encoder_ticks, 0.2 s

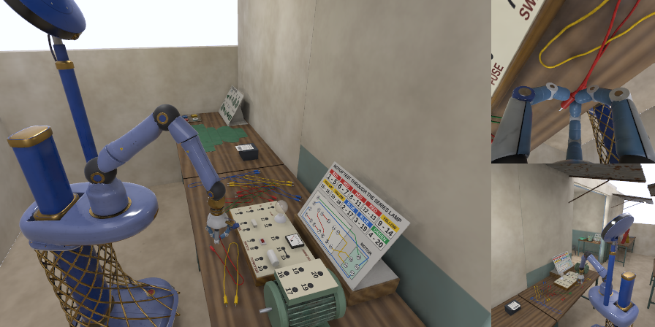R joints -13 47 -21 108 32 31 120, 505 -26 56, 0 0 -100, -86 -51 0, 7, tips 0 -14 133, 8 7 131, -6 8 131. Torso joints 586. Base. Camera 639 -907 909, -2 88 -48, 100 3 1
1895,2588,1805,3272,2412,2400,3414,7,0,-14,133,8,7,131,-6,8,131,586,0,0,2048

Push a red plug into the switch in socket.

1903,2581,1811,3269,2405,2405,3394,0,0,-5,127,2,1,127,-2,1,127,586,0,0,2048
